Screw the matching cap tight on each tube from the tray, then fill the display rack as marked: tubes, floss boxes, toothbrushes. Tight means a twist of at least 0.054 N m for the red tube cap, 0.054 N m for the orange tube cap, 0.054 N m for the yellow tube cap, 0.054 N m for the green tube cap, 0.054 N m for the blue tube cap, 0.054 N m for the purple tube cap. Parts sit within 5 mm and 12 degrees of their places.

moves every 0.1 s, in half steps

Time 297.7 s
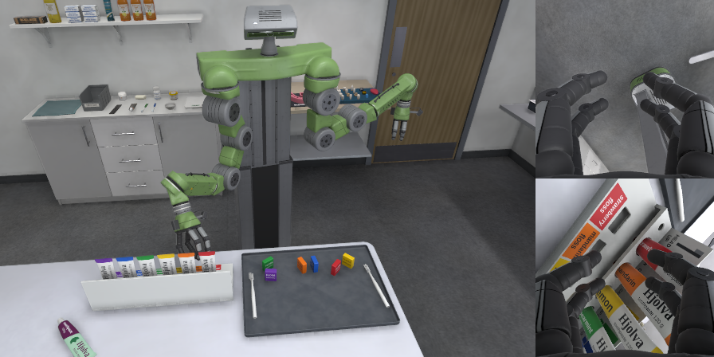C533 R440725478528579446577447463051t519467647i518533647m482533646r482467646e454708574 L654704656500600500474500403040t518528647i518472647m482472646r482528647e589665622

R586496510510420560500
R590496510513420556500
R594496512518420552500
R599496514522420547500
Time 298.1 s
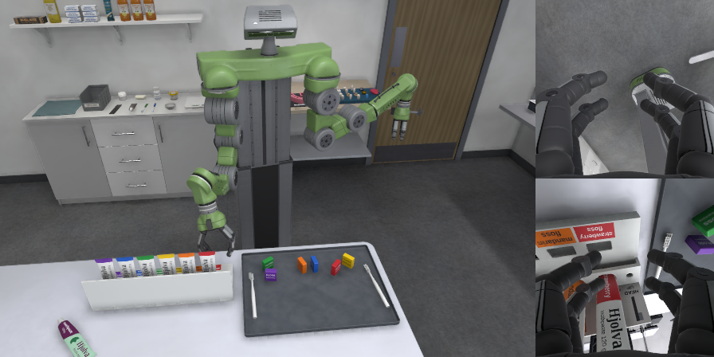C533 R460724481517594470598487514051t519467647i518533647m482533646r482467646e455705567 L654704656500600500474500403040t518528647i518472647m482472646r482528647e589665622

R606500518525420544500
R617502521529428535500
R623504525532442524500
R617508526525466514500
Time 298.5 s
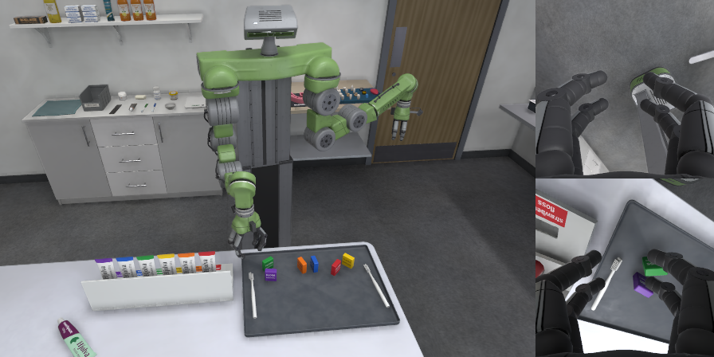C533 R485725486502600496582501558051t519467647i518533647m482533646r482467646e461695557 L654704655500600500474500403040t518528647i518472647m482472646r482528647e589665622

R600510525515490508500
R559508519
R518504509
R499502503
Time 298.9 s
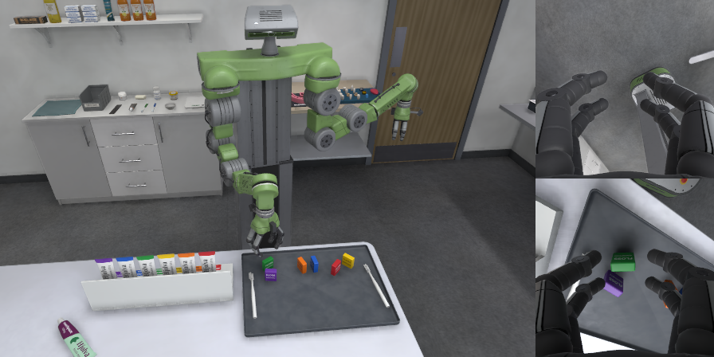C533 R496726489499600500581501559051t519467647i518533647m482533646r482467646e466691555 L654704655500600500474500403040t518528647i518472647m482472646r482528647e589665622

hold
hold
hold
R496522500
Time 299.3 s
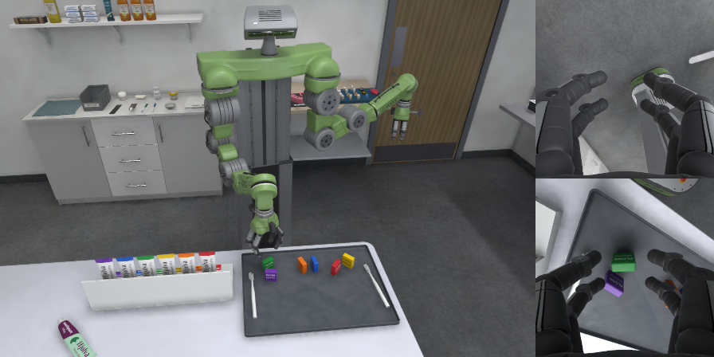C533 R496727489500600500581500559051t519467647i518533647m482533646r482467646e466691555 L654704656500600500474500403040t518528647i518472647m482472646r482528647e589665622

R495544498e494522505
R495546498e495518507
R496536500e496512509
R496526500499498498500
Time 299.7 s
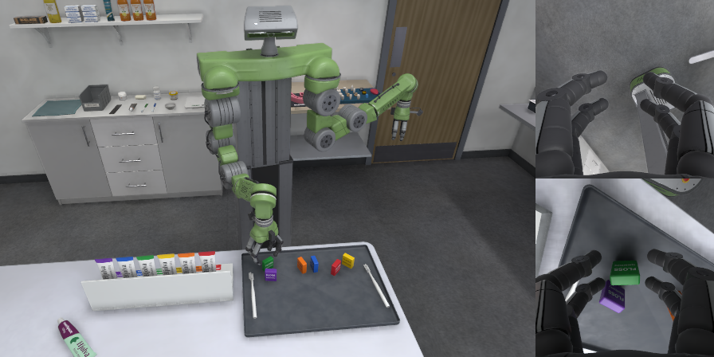C533 R495736489500600500581500559051t519467647i518533647m482533646r482467646e465695556 L654704655500600500474500403040t518528647i518472647m482472646r482528647e589666622

R498516501t500503500i500497500m500498500r500503500
R498510501500500500500t500505500i500495500m500496500r500505500
hold
Rt500505500i500495500m500496500r500505500
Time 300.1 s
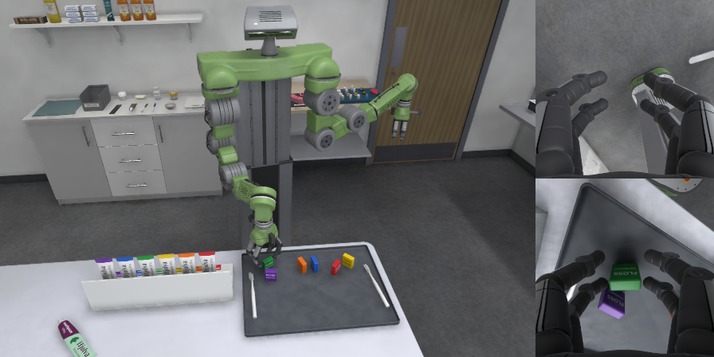C533 R495738489500600500581500559042t519471647i518529647m482530646r482471646e465696557 L654704656500600500474500403040t518528647i518472647m482472646r482528647e589666622

Ri500496500m500496500r500504500
hold
Rt500506498i500491498m500491498r500509498
Rt500511497i500485496m500485496r500515496
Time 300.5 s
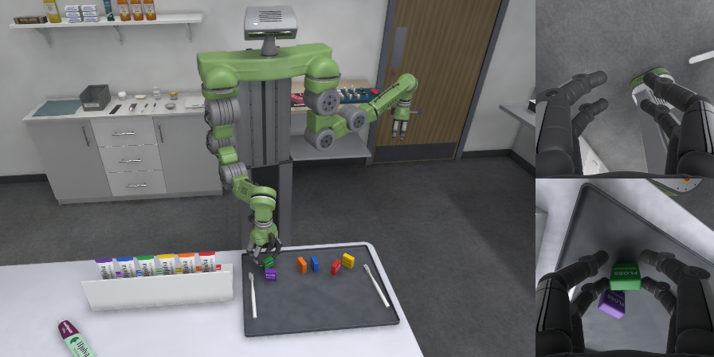C533 R495738489500600500581500559030t519476646i518523646m482527646r482474646e465696557 L654704656500600500474500403040t518528647i518472647m482472646r482528647e589666622

R498500501t500499500i500501500m500498500r500501500
Rm500499501
Rr500499500
Rt500498501i500504501
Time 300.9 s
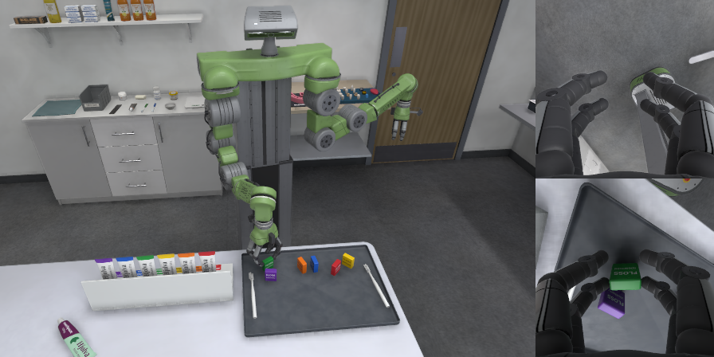C533 R495738489500600500581500559035t519474646i518525646m482527647r482473647e465696557 L654704656500600500474500403040t518528647i518472647m482472646r482528647e589666622

Rm500497500r500501500
R498490501
R498470501r500502500
R479458498500504500500e494462501
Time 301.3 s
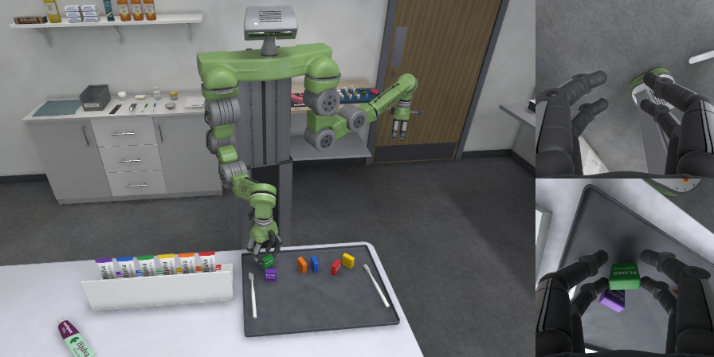C533 R495734489500600500581500559035t519474647i518526647m482526647r482473647e465694556 L654704655500600500474500403040t518528647i518472647m482472646r482528647e589666622

R441458490500514500500r500503500
R404468484500524500500m500497499
R380482481500532500500
R367488478500538500500r500503499
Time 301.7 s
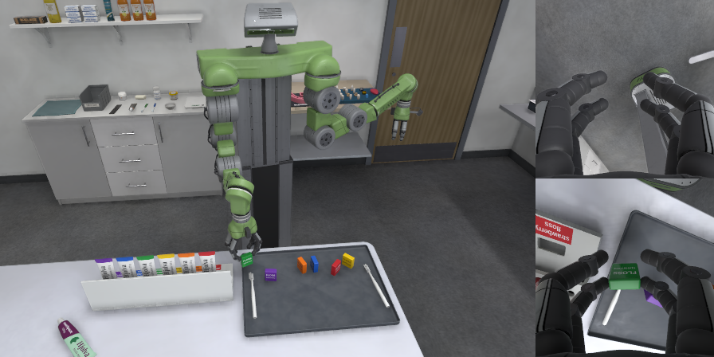C533 R474728485501600500591499542035t519474647i518526647m482526647r482473647e461689557 L654704656500600500474500404040t518528647i518472647m482472646r482528647e589665622

R363496478500542500500r500504499
R364498480500540500500m500497499
R365498482501538502500r500504499
R363500483499532503500
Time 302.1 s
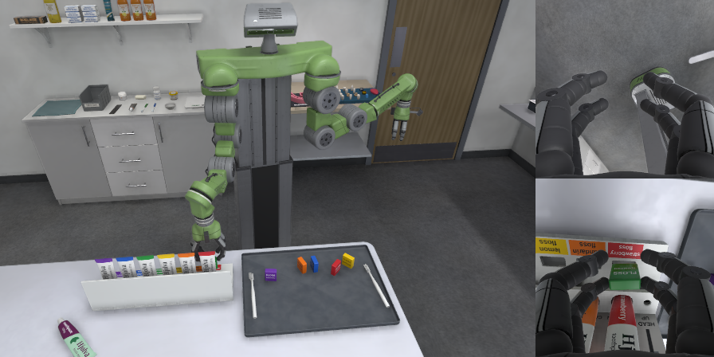C533 R445728481502600501599498515035t519474647i518526647m482526647r482473647e454687555 L654704656500600500474500403040t518528647i518472647m482472646r482528647e589665622

R361502484499520503500
R362502485499510503500r500505499
R362502485
R371506485m500496499
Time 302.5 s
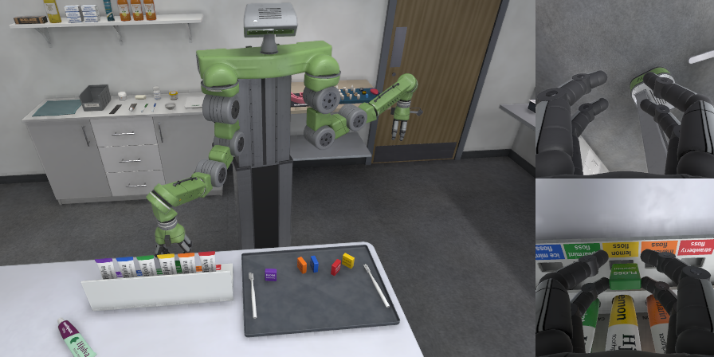C533 R416728478501600501600499508035t519474647i518526647m482527647r482474647e445687547 L654704655500600500474500403040t518528647i518472647m482472646r482528647e589665622

R389508485
R421508487
R462504492
hold
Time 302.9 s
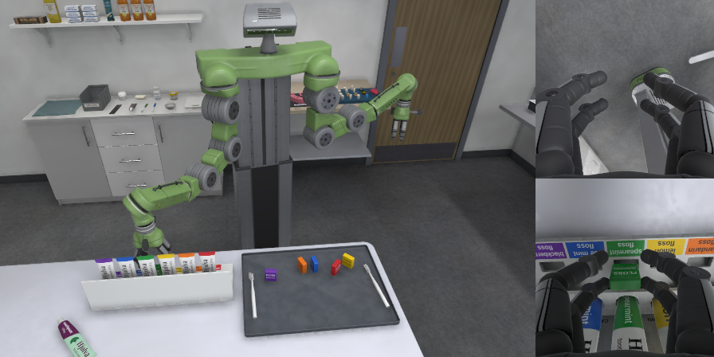C533 R403730476501600500600499508035t519474647i518526647m482527647r482474647e437686542 L653703655500600500474500403040t518528647i518472647m482472646r482528647e589665622

Rm500495499r500505498
R501498502
hold
Rr500505499
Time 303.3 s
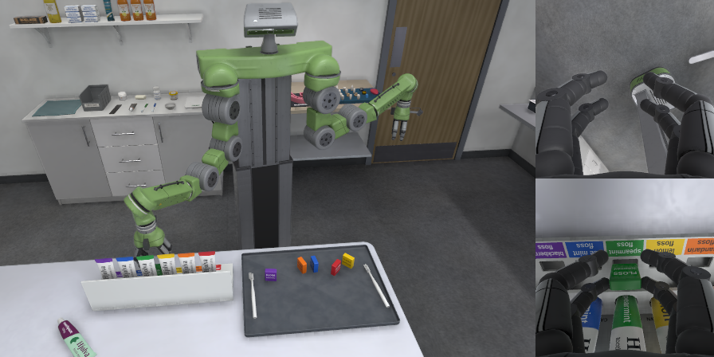C533 R403730476500600500600500508035t519474647i518526647m482527647r482474646e437687542 L654704656500600500474500403040t518528647i518472647m482472646r482528647e589665622

R497502499
R500504500503500501500
R502512499
R502522499501500502500m500494499
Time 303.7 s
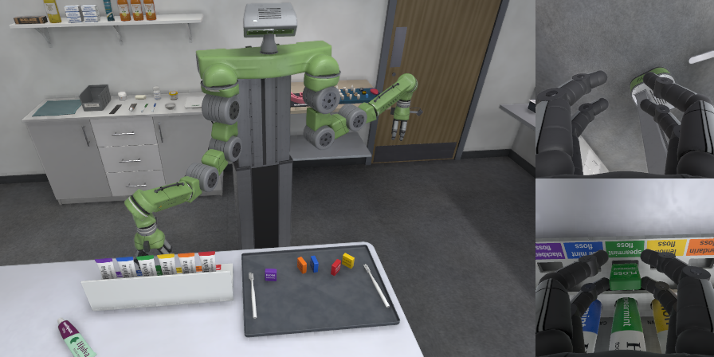C533 R403732476500600502600500508035t519474647i518526647m482526647r482474646e437687541 L654704655500600500474500403040t518528647i518472647m482472646r482528647e589665622

R500524500
R498520501
R499516503t500495500i500504500m500499499r500501500
R499512503m500500499r500500499
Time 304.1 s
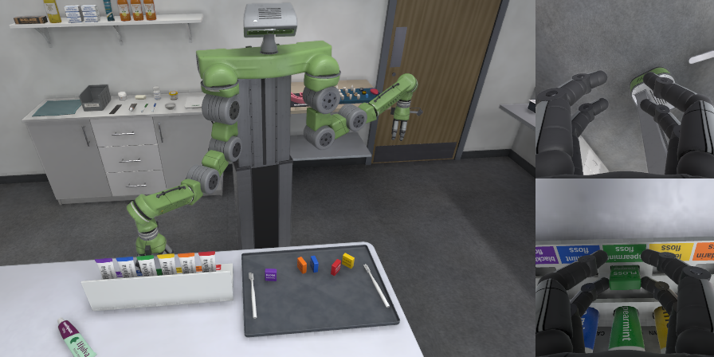C533 R403736476499600501600501508039t519472647i518527647m482527647r482473647e438690542 L654704655500600500474500403040t518528647i518472647m482472646r482528647e589665622

R498506501i500504500m500501499r500499500
Rm500501499
Rm500501499r500499500
Rm500502500r500498500
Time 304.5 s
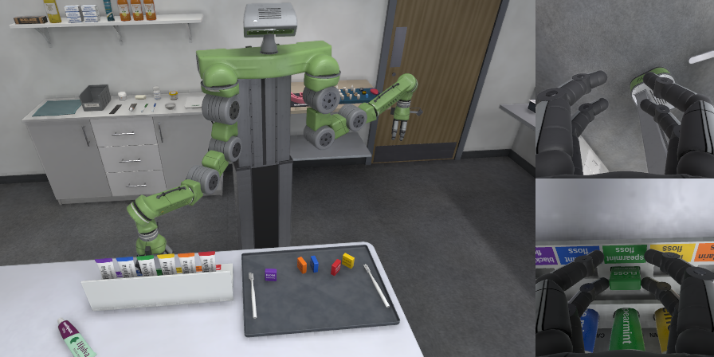C533 R403737476499600501600501508044t519470647i518530647m482528645r482472646e438690542 L654704655500600500474500403040t518528647i518472647m482472646r482528647e589665622

Rm500502501
Rm500502501r500498500
hold
R499488503
R498468501
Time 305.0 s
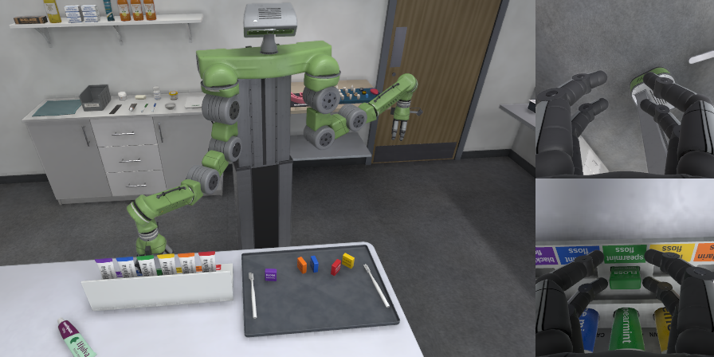C533 R403736476499600501600501508044t519470647i518530647m482530646r482470646e438690542 L654704655500600500474500403040t518528647i518472647m482472646r482528647e589665622

R515450499
R541440497
R572444497t500497500i500503500m500504500r500497500
R601458495
